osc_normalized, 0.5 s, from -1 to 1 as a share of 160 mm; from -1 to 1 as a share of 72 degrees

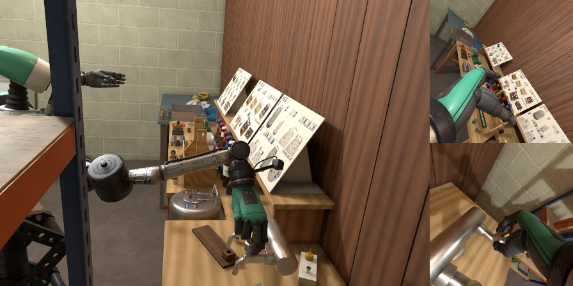R 386 -784 1011, 0 -1 -100, -43 -90 1, 25, tips 17 28 124, 25 64 125, 6 71 126, -10 42 56, -22 41 51. L 475 146 1277, 72 -69 -8, -69 -72 2, 96, tips 15 12 123, 21 -106 124, 4 -106 125, -13 -107 122, -28 -104 102. Base. Camera -159 -1253 1494, 62 72 -31, 77 -64 6

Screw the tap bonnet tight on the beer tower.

[-0.017, -0.007, -0.012, 0.003, 0.000, 0.626, 0.40, -0.006, -0.019, 0.001, 0.002, 0.032, 0.009, -0.003, -0.026, -0.004, 0.003, -0.009, 0.059, 0.004, -0.013, 0.057, 0.000, 0.000, 0.000, 0.000, 0.000, 0.000, -1.00, 0.000, 0.000, 0.000, 0.000, 0.000, 0.000, 0.000, 0.000, 0.000, 0.000, 0.000, 0.000, 0.000, 0.000, 0.000, 0.000, 0.000, 0.000]
